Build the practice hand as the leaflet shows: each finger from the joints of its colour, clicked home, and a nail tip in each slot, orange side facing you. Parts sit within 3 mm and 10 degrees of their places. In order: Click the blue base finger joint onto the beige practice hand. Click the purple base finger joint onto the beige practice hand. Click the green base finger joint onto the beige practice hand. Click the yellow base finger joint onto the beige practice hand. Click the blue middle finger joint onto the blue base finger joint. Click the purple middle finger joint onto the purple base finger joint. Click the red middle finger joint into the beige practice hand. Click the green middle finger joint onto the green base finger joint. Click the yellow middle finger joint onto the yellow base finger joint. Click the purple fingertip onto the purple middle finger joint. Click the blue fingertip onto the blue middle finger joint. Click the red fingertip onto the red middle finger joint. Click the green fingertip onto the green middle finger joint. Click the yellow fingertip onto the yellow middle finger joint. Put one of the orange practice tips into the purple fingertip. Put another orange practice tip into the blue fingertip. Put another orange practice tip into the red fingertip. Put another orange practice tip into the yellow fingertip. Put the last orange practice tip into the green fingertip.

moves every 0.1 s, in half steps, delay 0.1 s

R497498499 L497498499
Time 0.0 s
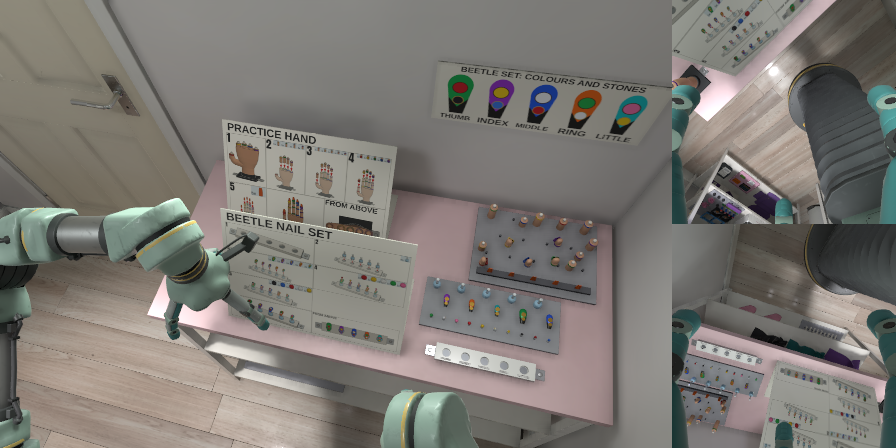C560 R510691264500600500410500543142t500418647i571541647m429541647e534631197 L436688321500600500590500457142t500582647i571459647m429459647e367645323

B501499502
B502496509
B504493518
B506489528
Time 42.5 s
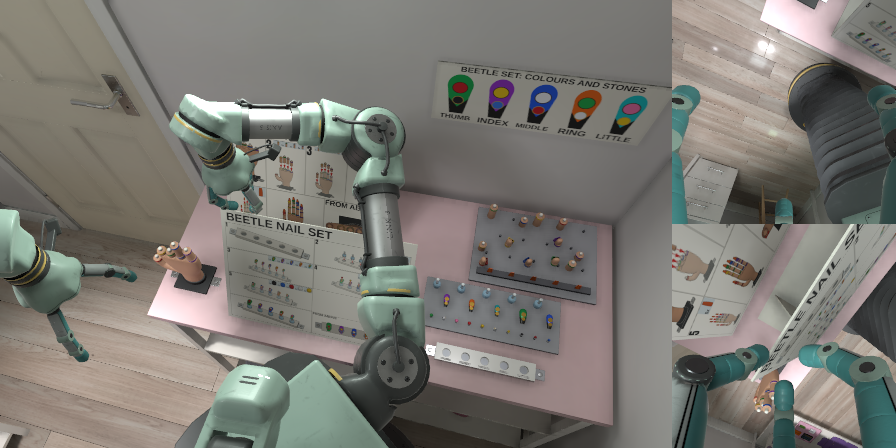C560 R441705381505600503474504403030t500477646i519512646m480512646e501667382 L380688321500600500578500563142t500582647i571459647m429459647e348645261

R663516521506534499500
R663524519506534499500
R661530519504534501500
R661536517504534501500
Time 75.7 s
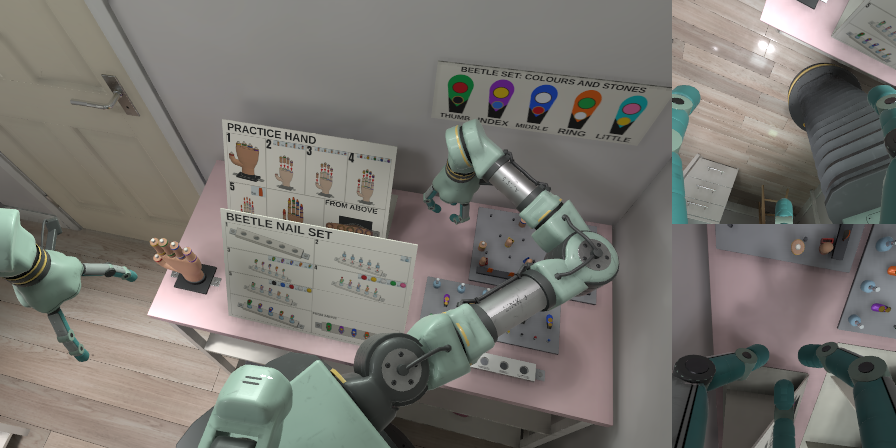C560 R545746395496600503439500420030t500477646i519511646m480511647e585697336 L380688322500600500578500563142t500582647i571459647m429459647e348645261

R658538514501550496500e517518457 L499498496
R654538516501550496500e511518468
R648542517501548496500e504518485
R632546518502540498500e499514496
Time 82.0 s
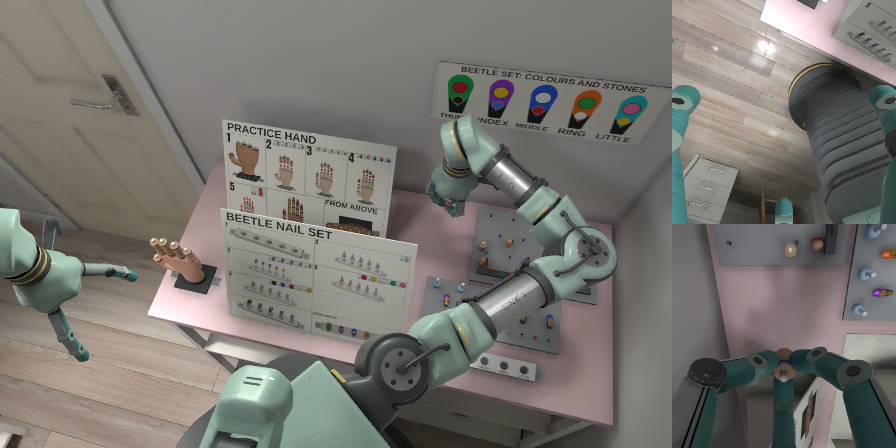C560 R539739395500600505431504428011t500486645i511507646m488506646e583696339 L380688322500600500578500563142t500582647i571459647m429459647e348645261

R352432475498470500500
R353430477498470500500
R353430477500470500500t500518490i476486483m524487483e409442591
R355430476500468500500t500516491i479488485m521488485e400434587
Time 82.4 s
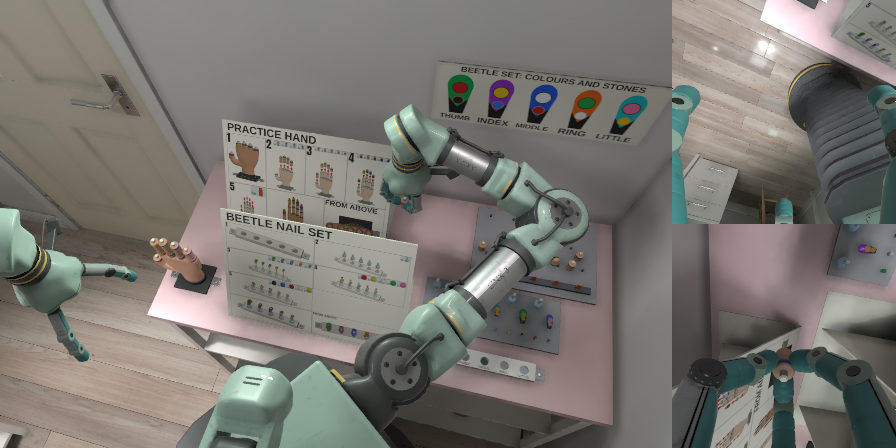C560 R514728391500600505445504417011t500486645i511507646m488506646e572688354 L380688322500600500578500563142t500582647i571459647m429459647e348645261

R355430476500470500500
R355432476498470500500
R351436477498470502500
R349442477498468502500t500518490i477487483m523487484
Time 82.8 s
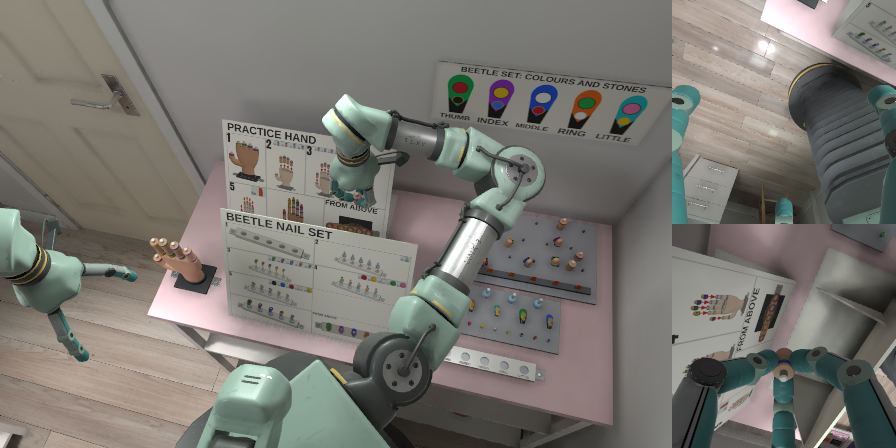C560 R489716388500600504461504408011t500486645i512507646m488506646e554677369 L380688322500600500578500563142t500582647i571459647m429459647e348645261

R347450478498468502500t500516491i478487485m521488485
R345458478500470500500
R344466476500470500500t500517490i477487483m523487484
R342474474500470500500t500516491i478488485m522488486
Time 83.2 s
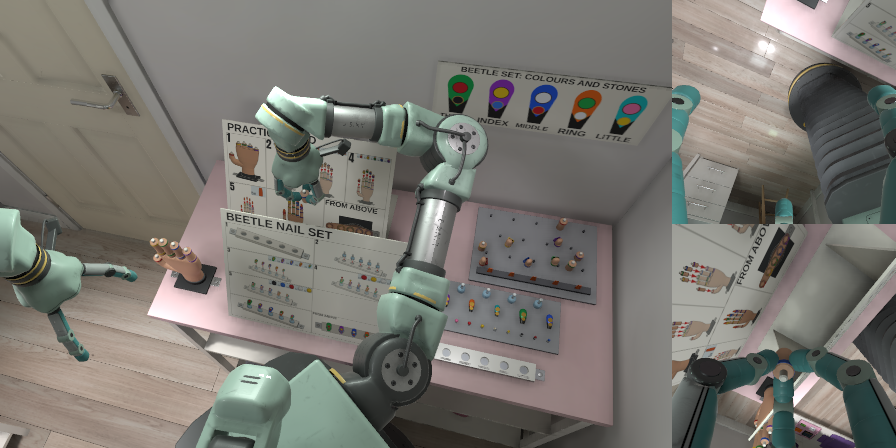C560 R463708385499600503479503402011t500486645i512507646m488506646e531668378 L380688322500600500578500563142t500582647i571459647m429459647e348645261

R340482475498470502500t500518490i477487483m523487484
R340490475498470502500t500520488i474485480m526486481
R340498477500470502500t500522487i472484478m528484478
R342504476500468500500t500523486i470483476m530483477
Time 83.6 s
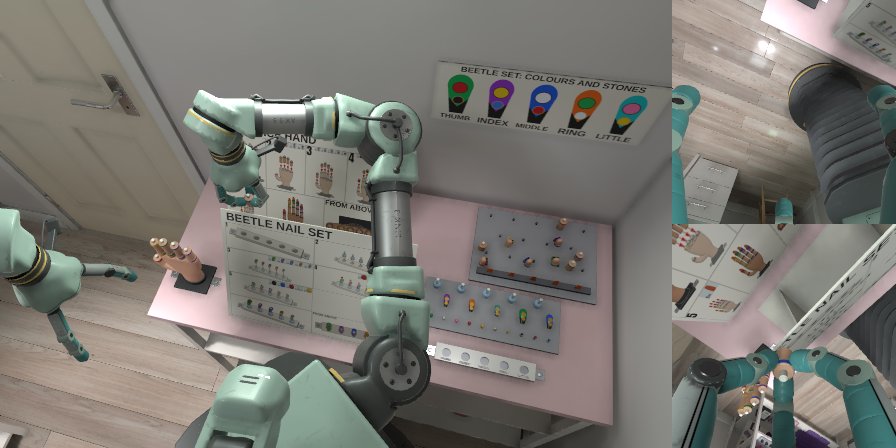C560 R435705381499600502496502400011t500486645i512507646m488506646e505662381 L380688322500600500578500563142t500582647i571459647m429459647e348645261

R344512476500468500500
R349520477500470500500
R363534479500472502500
R384548482500476502500
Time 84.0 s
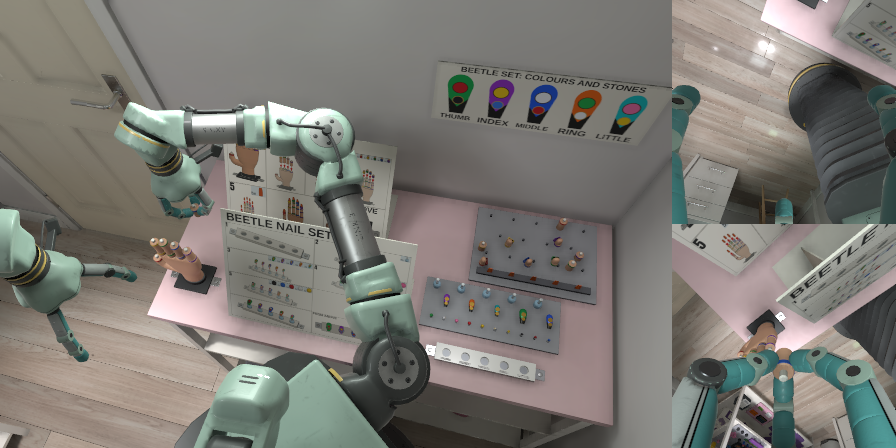C560 R405707377499600501517501401011t500486645i511507646m488506646e472661374 L379688321500600500578500563142t500582647i571459647m429459647e348645261

R411570488500482502500
R436584492
R463582496
R485568496
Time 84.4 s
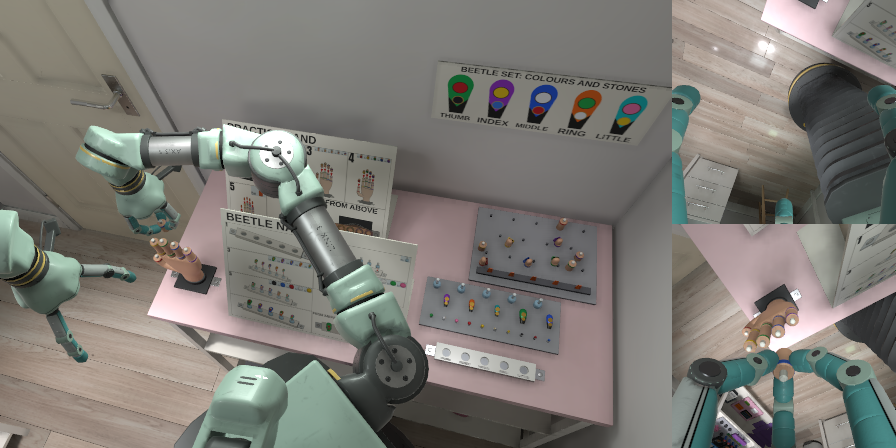C560 R390717375499600500526500404011t500486645i511507646m488506646e461667371 L379688321500600500578500563142t500582647i571459647m429459647e348645261

R498540498t500518490i476486483m524487483
Rt500516491i478488485m521488485
R504502499500500502500
hold
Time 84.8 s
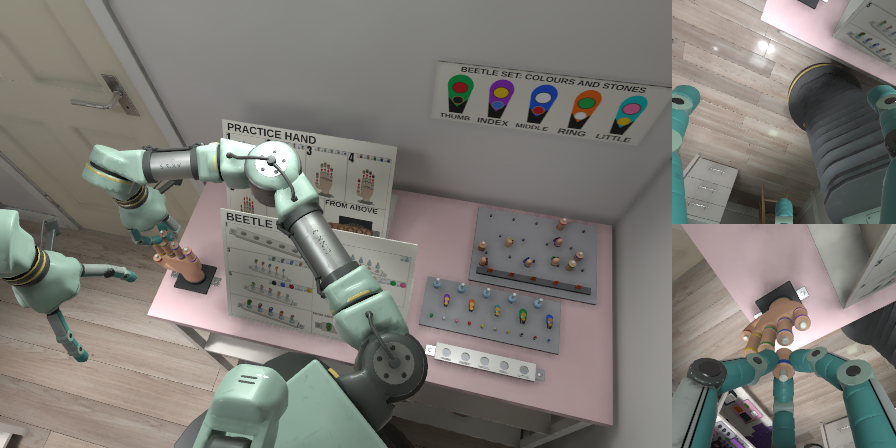C560 R388727375499600500526501404011t500486645i512507646m488506646e460673371 L379688321500600500578500563142t500582647i571459647m429459647e348645260

hold
R504504499
R506512501
R506518501
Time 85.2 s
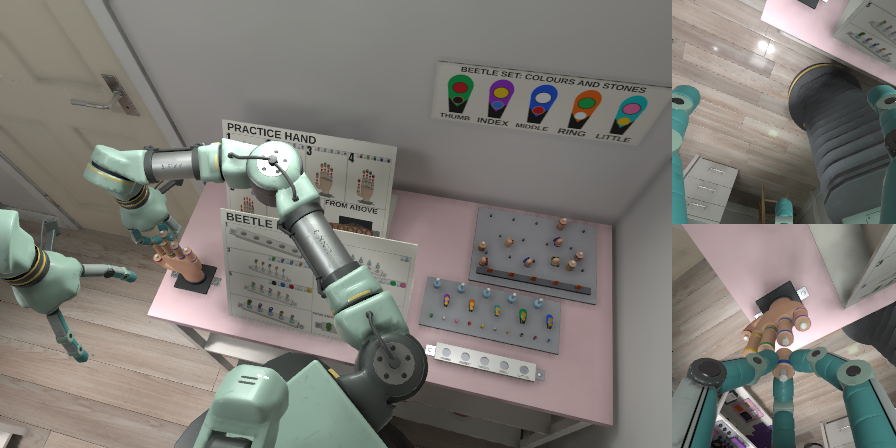C560 R388727375498600501527501404011t500486645i512507646m488506646e460673372 L379688321500600500578500563142t500582647i571459647m429459647e348645260

R506518499
R504518497
R504516497
R502514498
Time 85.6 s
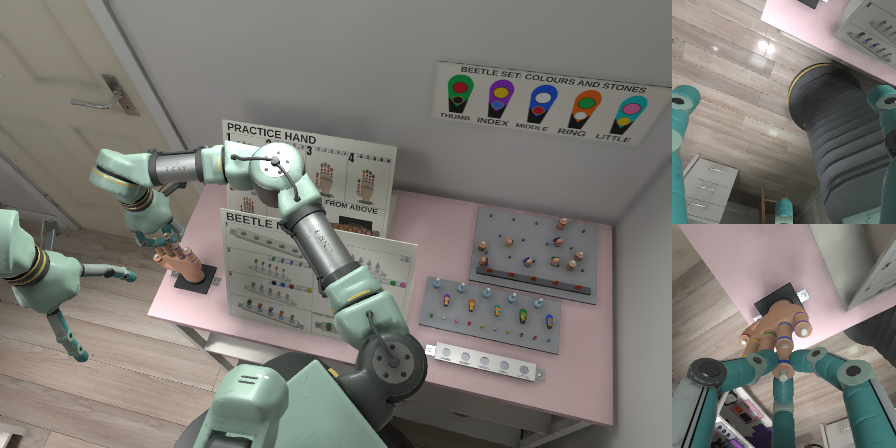C560 R389730376498600501527501404011t500486645i512507646m488506646e461676373 L379688321500600500578500563142t500582647i571459647m429459647e348645261

R502510500
hold
Rt500518490i477486483m523487484
Rt500520489i474485481m526486482
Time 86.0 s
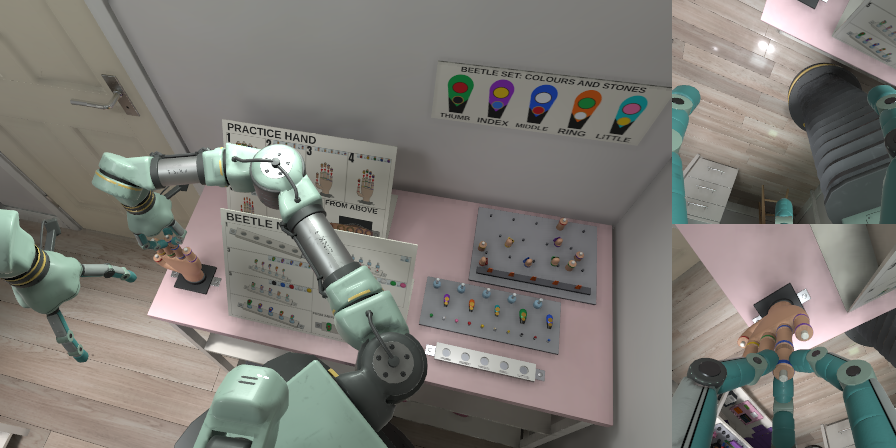C560 R389732376498600501527501404011t500486645i512507646m488506646e461677373 L379688321500600500578500563142t500582647i571459647m429459647e348645261

R502502498t500522487i472483478m529484478
Rt500523486i471483476m530484477
hold
R502508498
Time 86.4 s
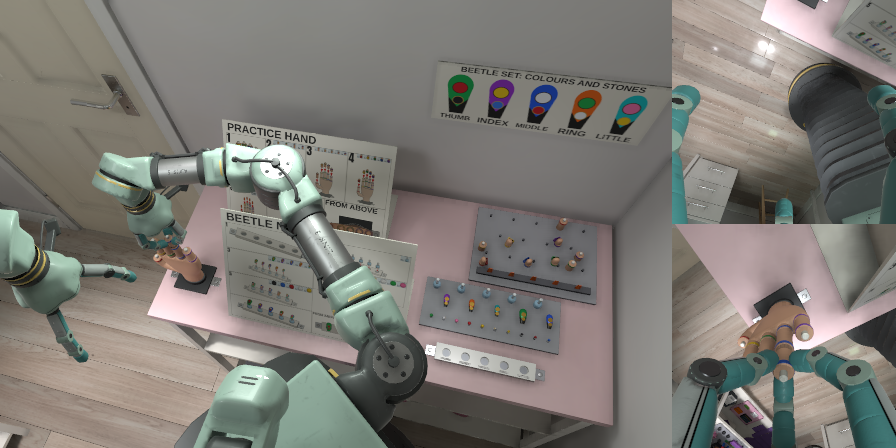C560 R389732376498600501526501404011t500486645i511507645m488506646e461677373 L379688321500600500578500563142t500582647i571459647m429459647e348645261

R502514498
R502520498
R502524498
hold
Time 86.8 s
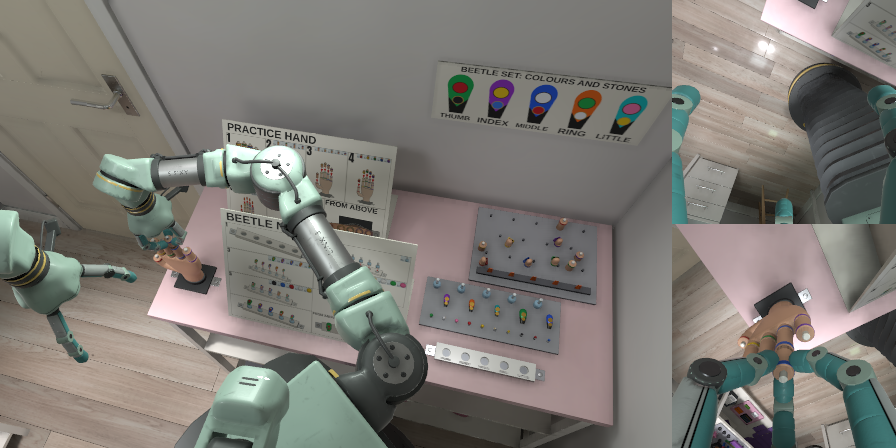C560 R388733376497600501526502404011t500487645i511507645m488506646e461678373 L380688321500600500578500563142t500582647i571459647m429459647e348645261

R502518500
R502502500
R504494499
R504492497
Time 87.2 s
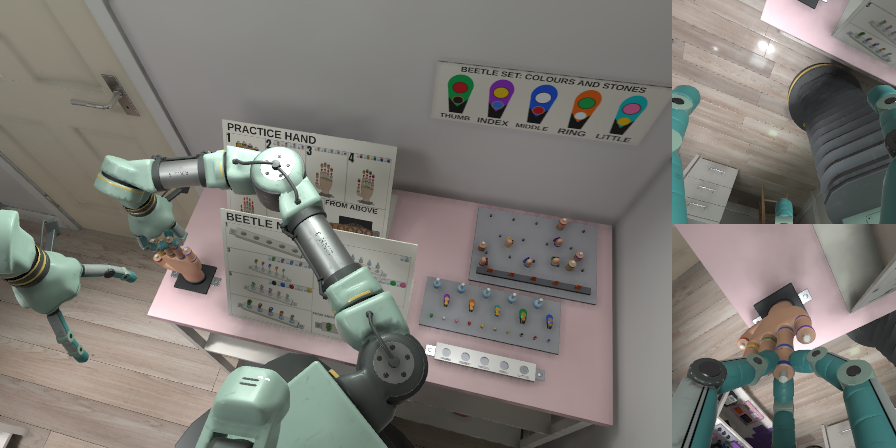C560 R388734376498600501526501404011t500487645i511507645m488506646e460678373 L379688321500600500578500563142t500582647i571459647m429459647e348645261

hold
hold
R504494497
hold
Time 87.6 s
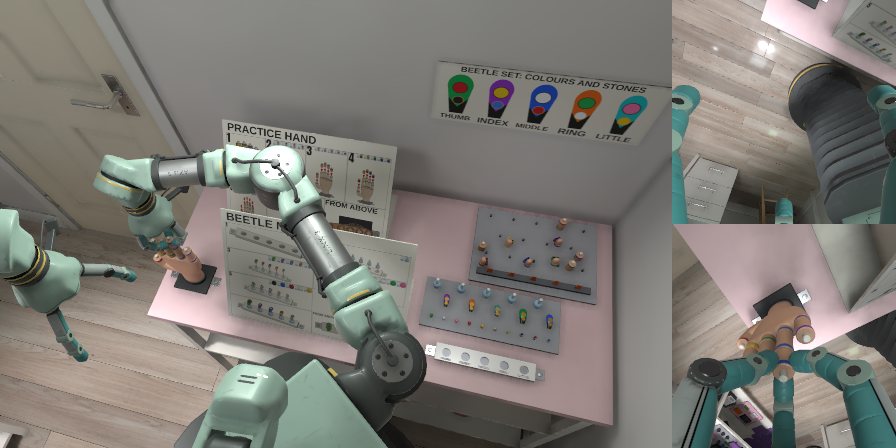C560 R388734376498600501527501404011t500486645i511507645m488506646e461678373 L379688321500600500578500563142t500582647i571459647m429459647e348645260

Rt500518490i477487484m523487484
Rt500506497i492495496m509495496
Rt500499500i501500500m499500500
Rt500498500i501501500m498501500
Rt500497499i502501499m498502499
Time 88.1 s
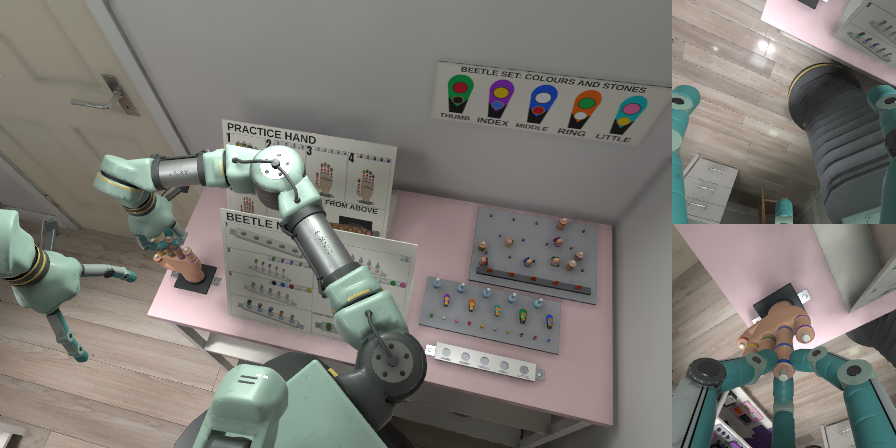C560 R389734376498600501527501404014t500485646i513507646m487507646e461678373 L379688321500600500578500563142t500582647i571459647m429459647e348645260

Rt500497499i503502499m497502499
Rt500494500i506503500m495503500
Rt500496501m495503501
R502494498t500497501
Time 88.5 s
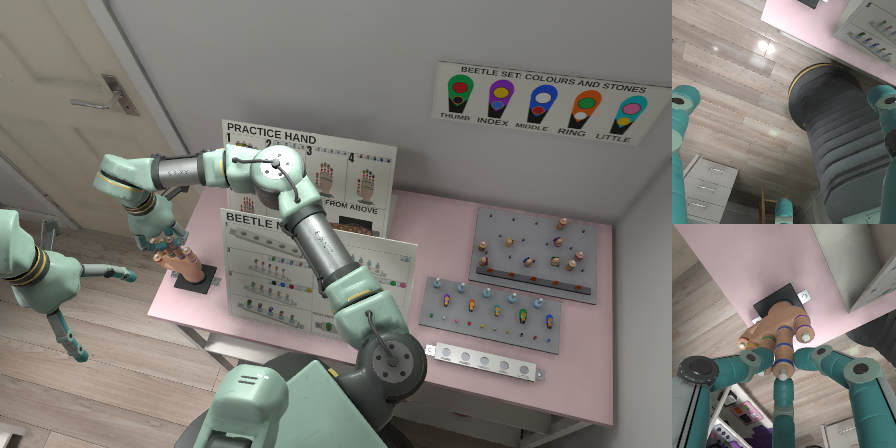C560 R389733376498600501526501404022t500480645i516510645m484509646e461678373 L379688321500600500578500563142t500582647i571459647m429459647e348645261

R502478498i502501501
R506456499
R518428501500498500500
R537410502500494502500
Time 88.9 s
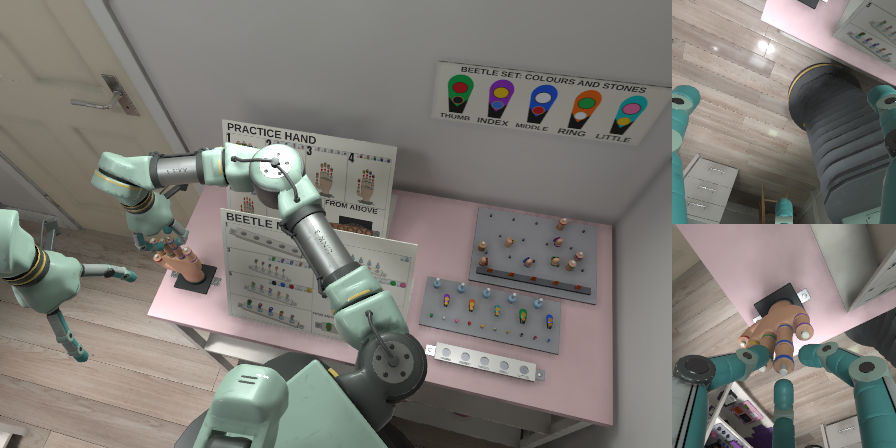C560 R389731376498600500527501404029t500478646i520511647m480511646e461676373 L379688321500600500578500563142t500582647i571459647m429459647e348645261

R564406506500490500500
R586414509500484500500
R611430513500480500500
R628448514500478500500
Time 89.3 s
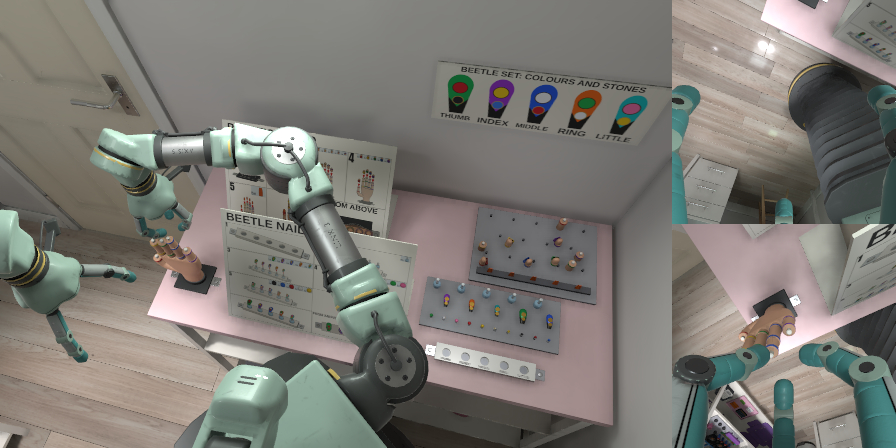C560 R397716377498600501531502405029t500478646i520512647m480511647e469666374 L379688321500600500578500563142t500582647i571459647m429459647e348645261

R646466517500476500500
R657476518500476498500
R665486519500476498500
R665492519500476498500
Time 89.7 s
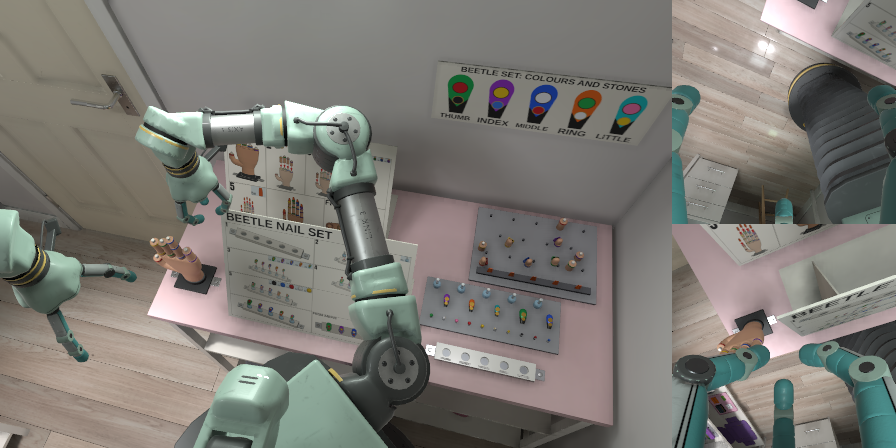C560 R420709380497600501544502410029t500478646i520512647m480511647e492662380 L379688321500600500578500563142t500582647i571459647m429459647e348645261

R665498519500476498500
R665504517500476498500
R665508517500476498500
R665510517500476498500
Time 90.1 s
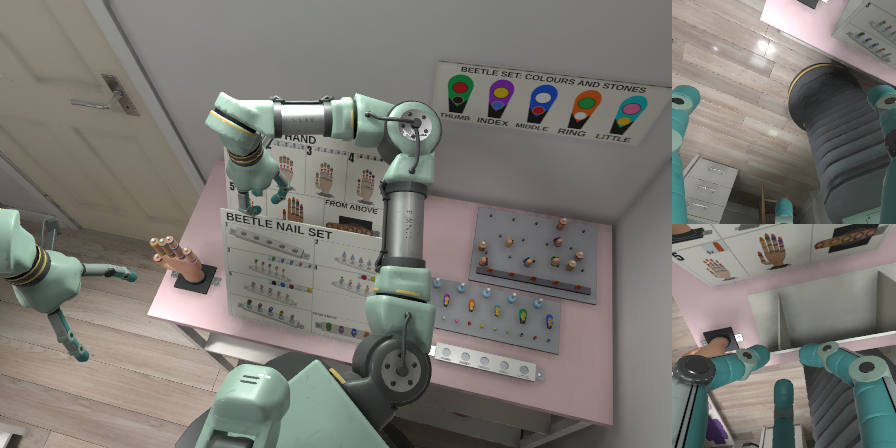C560 R448709383497600501556502417029t500478646i520512647m480511647e519663380 L380688322500600500578500563142t500582647i571459647m429459647e348645261

R665514517500476498500
R663516517500476498500
R661520517500476498500
R661522517500476498500
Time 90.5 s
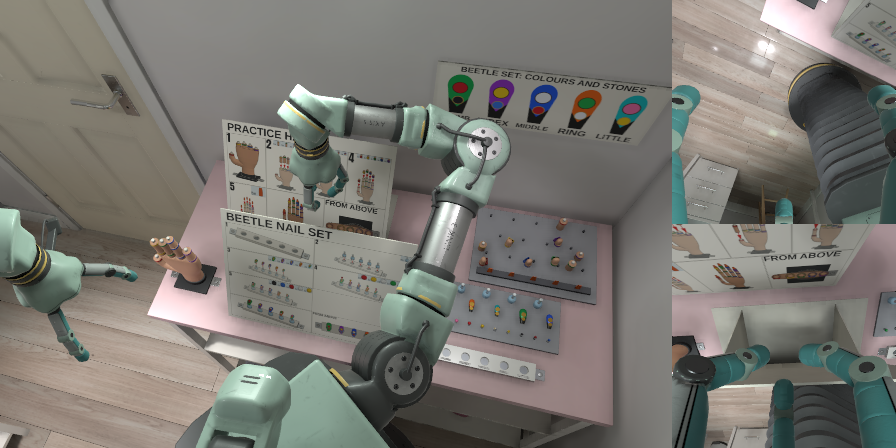C560 R477711387497600500567502426029t500478646i520512647m480511647e545669372 L380688322500600500578500563142t500582647i571459647m429459647e348645261

R661526517502476498500
R661528517502476498500
R660530515502474498500
R660534511500474498500
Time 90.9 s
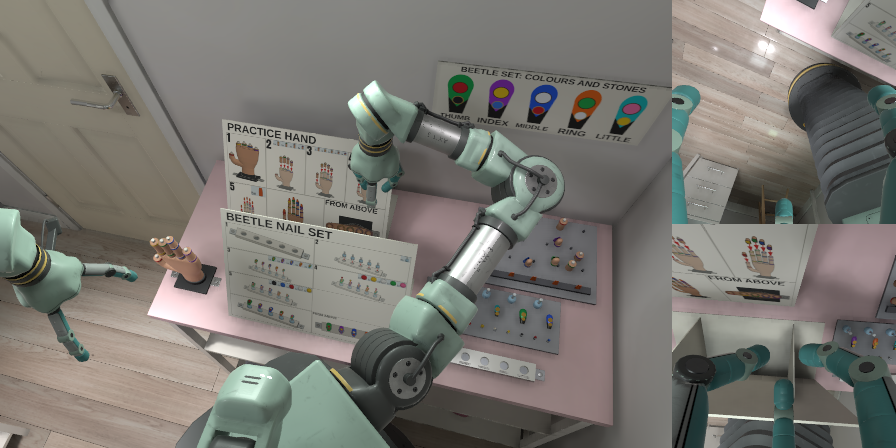C560 R504716390497600500577502436029t500478646i520512647m480511647e565680361 L380688322500600500578500563142t500582647i571459647m429459647e348645261

R659540505500476498500e569574422
R658546499500476498500e566550415
R659552493501476496500e568522402
R658556489501476496500e563500399
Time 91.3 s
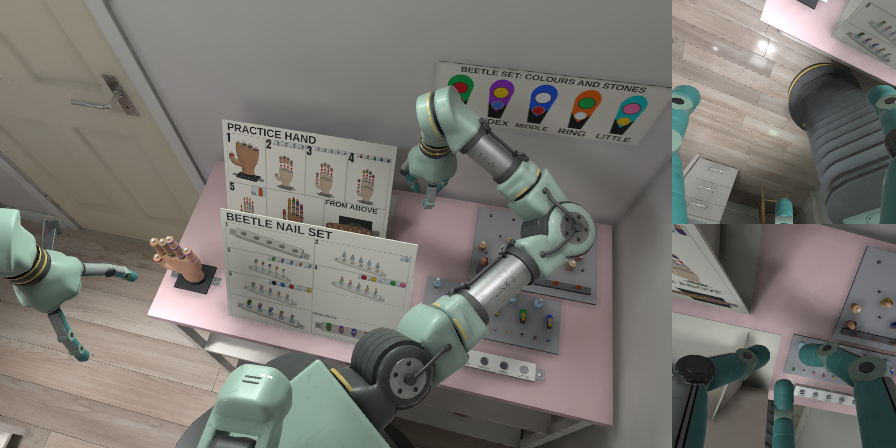C560 R531723392497600499586502449029t500478646i520512647m480511647e578694347 L380688322500600500578500563142t500582647i571459647m429459647e348645261

R655558484503476495500e555488400
R651560480502476498500e546490404
R648564477502476498500
R648568477502476498500
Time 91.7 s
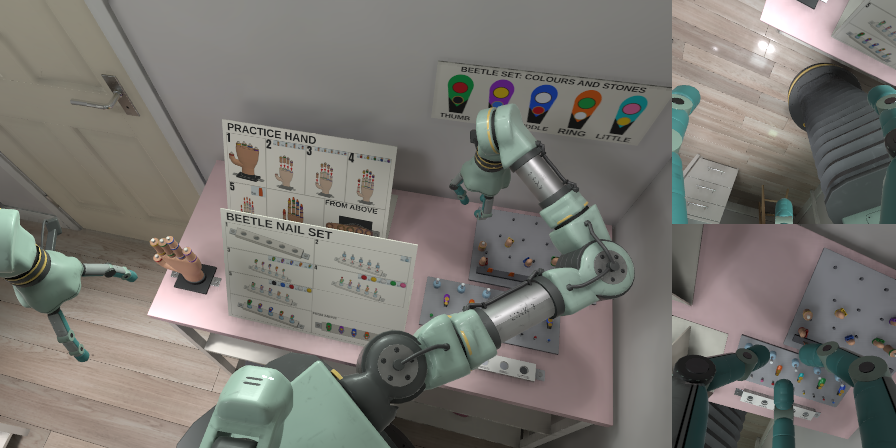C560 R558734390499600499592501462029t500478646i520512647m480511647e588694329 L380688321500600500578500563142t500582647i571459647m429459647e348645260

R648570477502476498500
R648570475502476498500e514516449
R648568475502476498500e510516460
R646570475502476498500e504522477
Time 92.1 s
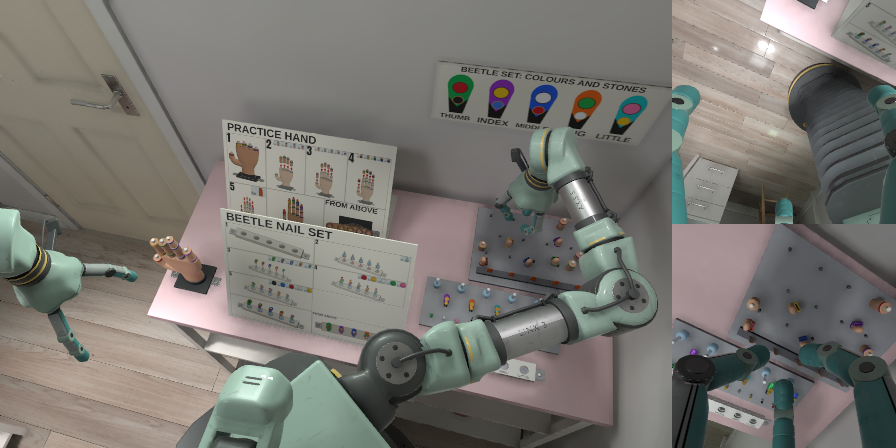C560 R583746386499600499597501475029t500478646i520512647m480511647e592694317 L380688322500600500578500563142t500582647i571459647m429459647e348645261

R646572475502478498500e501522492
R640574476502480498500
R624576478502486498500
R600574482502490498500
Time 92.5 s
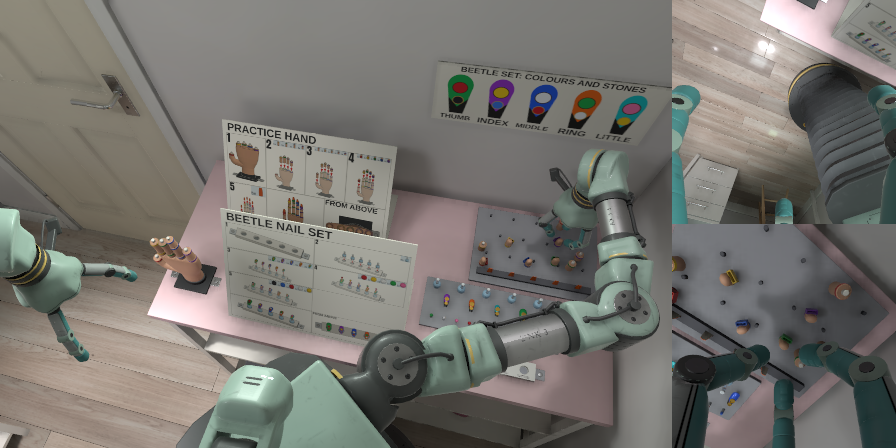C560 R608759382499600500599501488029t500478646i520512647m480511647e593698313 L380688322500600500578500563142t500582647i571459647m429459647e348645261

R563568488
R531556493
R510536496
hold
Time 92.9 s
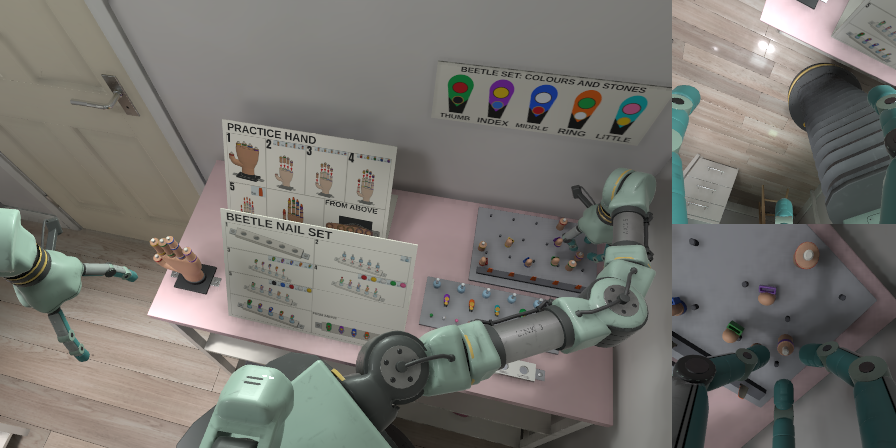C560 R622771380500600500600500492029t500478646i520512647m480511647e592702317 L380688322500600500578500563142t500582647i571459647m429459647e348645261

hold
hold
hold
R500514498e495520505
R499530496
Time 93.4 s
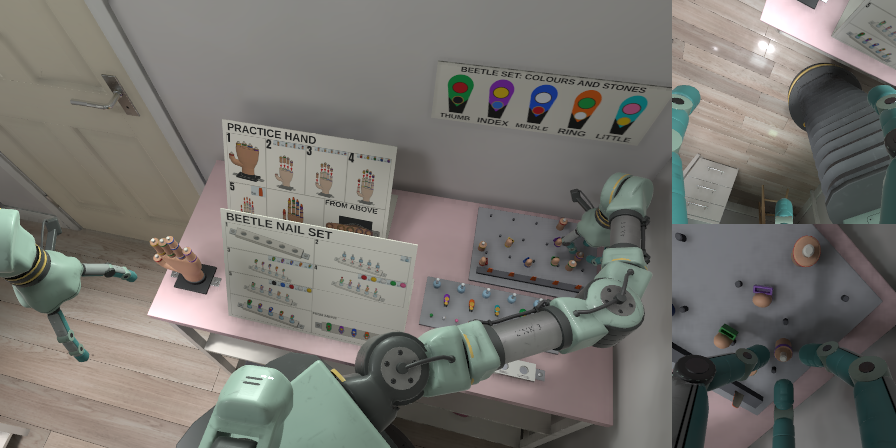C560 R622774380500600500600500492029t500478646i520512647m480511647e591704317 L380688322500600500578500563142t500582647i571459647m429459647e348645261

R499536496
R499530496
hold
R497506496
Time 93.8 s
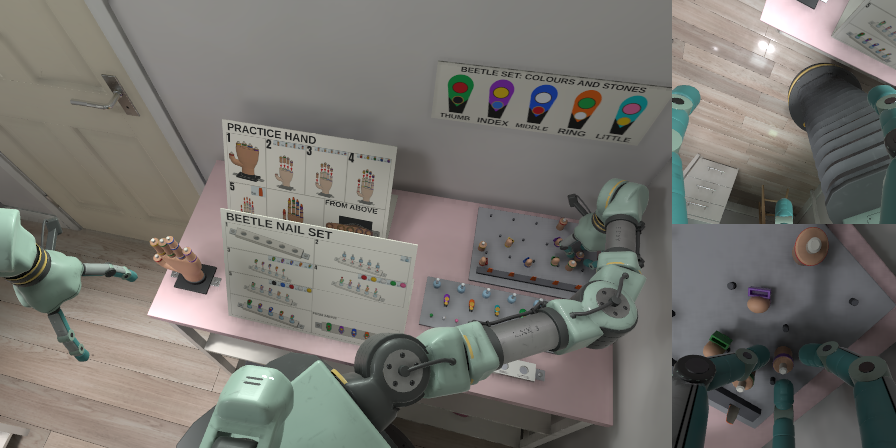C560 R622779380500600500600500492029t500478646i520512647m480511647e590708318 L380688322500600500578500563142t500582647i571459647m429459647e348645261

hold
hold
hold
Rt500503501i496498500m504498500
Rt500504501i495497500
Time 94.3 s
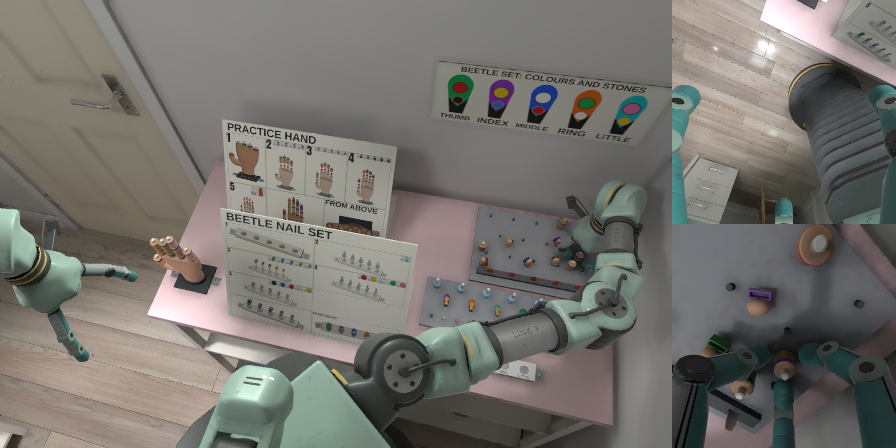C560 R622780380500600500600500492029t500478646i520512647m480511647e590708317 L380688322500600500578500563142t500582647i571459647m429459647e348645261

Rt500504500i495497500m504498500
R500496498t500506500i495497500m504498500
Rt500506500i495497500m504498500
Rt500505500i495497500m504497500
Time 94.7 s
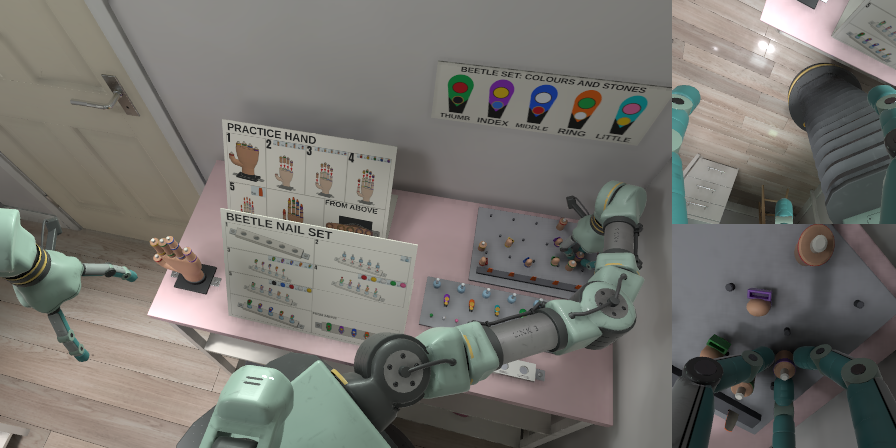C560 R622780380500600500600500492019t500483647i515509647m485509647e590708318 L380688322500600500578500563142t500582647i571459647m429459647e348645261

Rt500501500i499499500m502499500
Rt500510495i487492492m512493493
Rt500520488i476486482m524486483
Rt500527482i468482473m531482474
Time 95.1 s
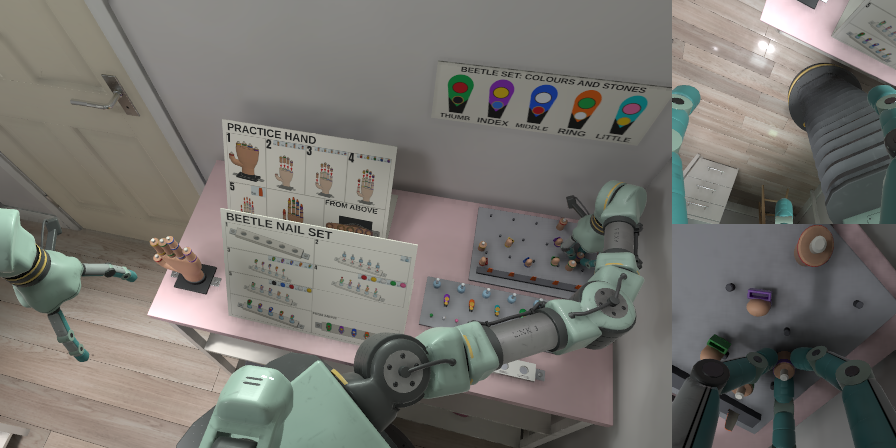C560 R622780380500600500600500492013t500486647i513507647m487508647e590708318 L380688322500600500578500563142t500582647i571459647m429459647e348645261

R500494498t500525484i470483475
R500476498m530482476
R497456496
R488432498
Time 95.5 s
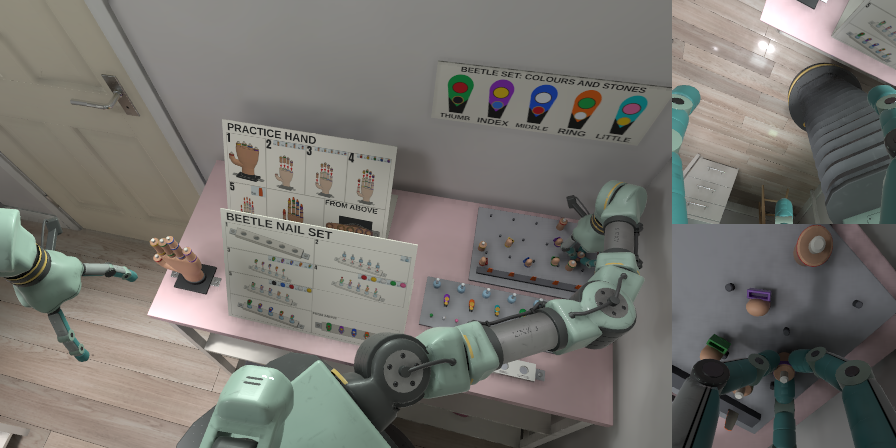C560 R622780380500600500600500492011t500487646i511507646m488508646e590708318 L380688322500600500578500563142t500582647i571459647m429459647e348645261

R471418498
R442410503500504502500e511464480
R414410505500510502500
R386412508500516500500
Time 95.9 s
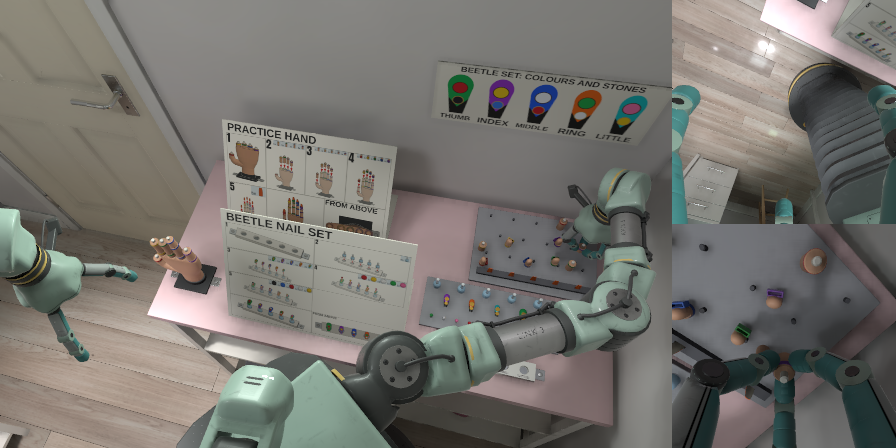C560 R616766380500600501600500491011t500487646i511507646m488508646e593700313 L380688321500600500578500563142t500582647i571459647m429459647e348645261

R370416508498520500500
R358420510498522500500e501478506
R354422511498524502500e496486525
R352424511500524502500e493490533
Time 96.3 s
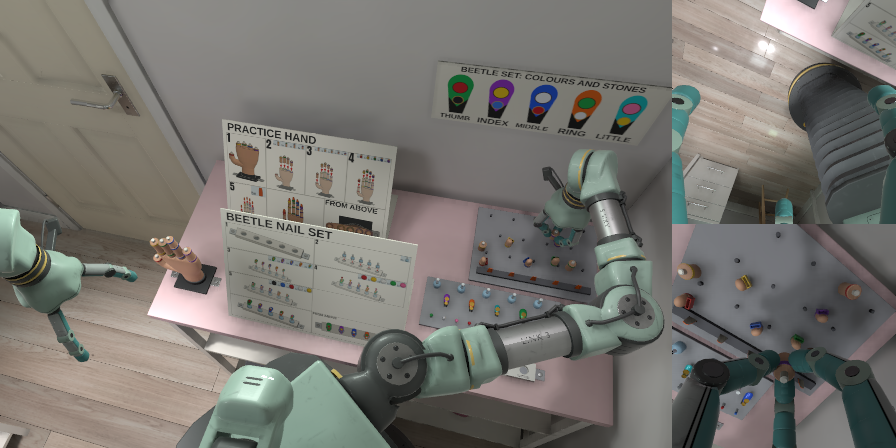C560 R597753382501600500598499482011t500487646i511507646m488508646e594696311 L380688322500600500578500563142t500582647i571459647m429459647e348645261

R352424511500524502500e488488551
R352426509500524502500e483486561
R352426511498522502500e477488574
R352426511500522500500
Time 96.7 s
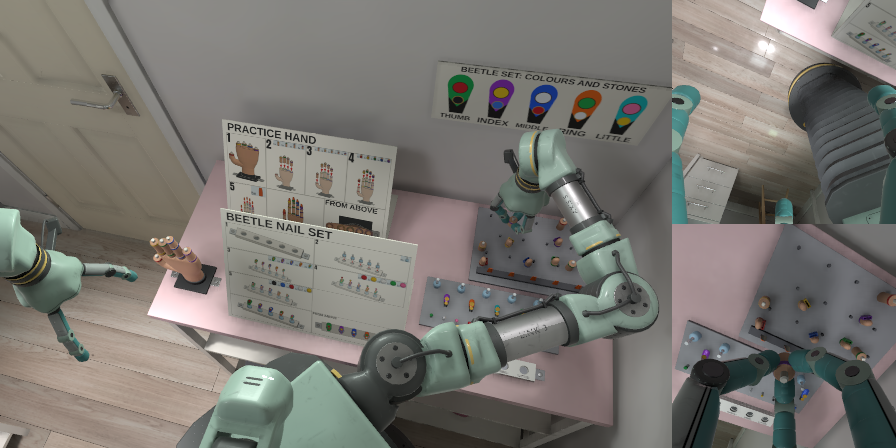C560 R572741385500600500595500468011t500487646i511507646m488508646e592694318 L380688322500600500578500563142t500582647i571459647m429459647e348645261

R352428509498524500500
R351430505500524500500
R350434501498524502500
R348438498500524502500
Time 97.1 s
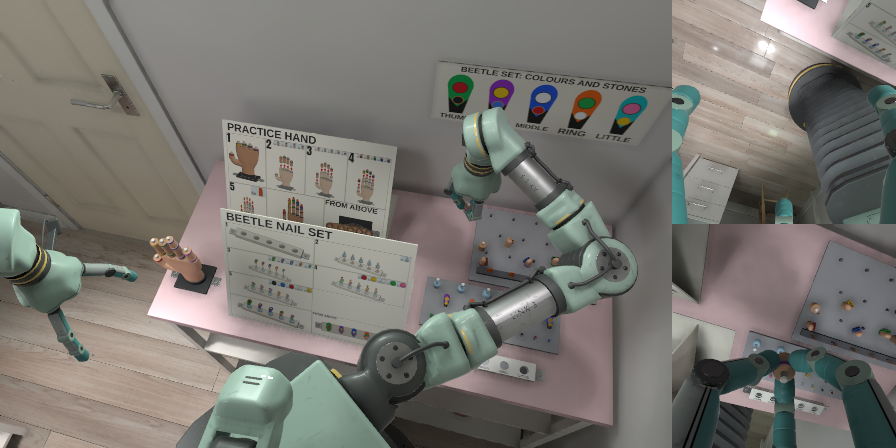C560 R547729387501600500589499455011t500487646i511507646m488508646e587691333 L380688322500600500578500563142t500582647i571459647m429459647e348645261

R347442494500524502500
R345446490500524500500
R344448488500522500500i470483476m529481475
R342452484498522500500
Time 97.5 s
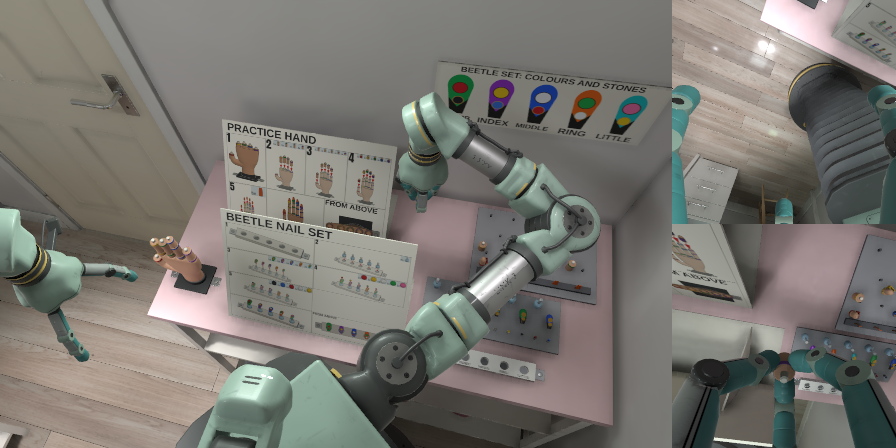C560 R521719387500600500582500443011t500487646i511507646m488508646e575687351 L380688322500600500578500563142t500582647i571459647m429459647e348645261

R341456480500524502500
R341460479500524502500e372462589
R341462479500524502500e363462580
R341464479500524500500e361456568
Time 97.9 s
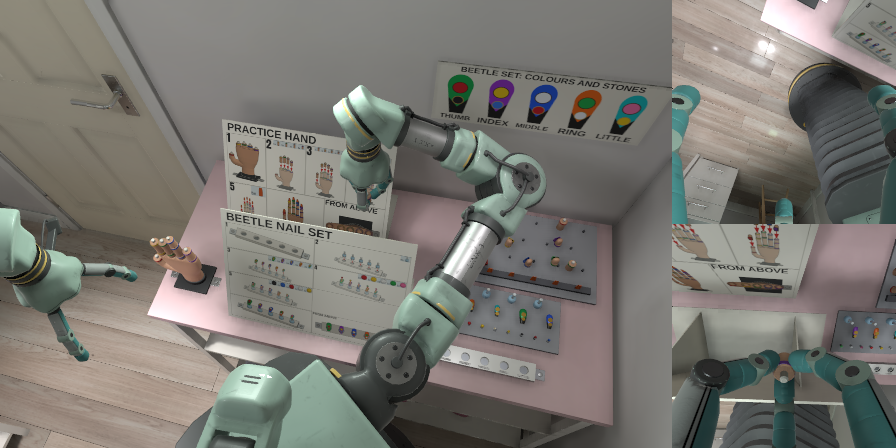C560 R493712385500600500574500432011t500487646i511507646m488507646e555681369 L380688322500600500578500563142t500582647i571459647m429459647e348645261

R341466479500524500500e351462560
R341472479500524500500e348468548
R339476479500524502500e345466534
R338484477500524502500
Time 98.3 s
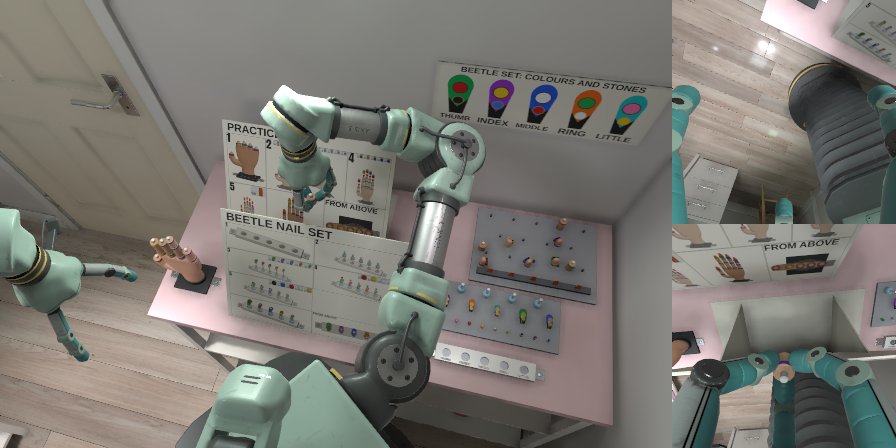C560 R466707382501600500564500423011t500487646i511507646m488507646e531674379 L380688322500600500578500563142t500582647i571459647m429459647e348645261

R336486477500524502500
R338492477500524502500
R339496479500524502500
R341504479500524502500
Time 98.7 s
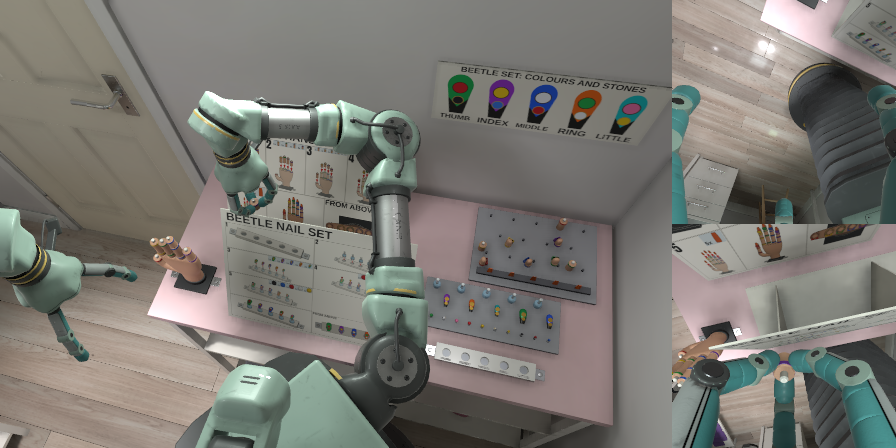C560 R438705379501600500552499415011t500487646i511507646m488507646e504670383 L380688322500600500578500563142t500582647i571459647m429459647e348645261

R347512480502522502500
R363524481502524500500
R384534484502522500500
R409548488500522502500
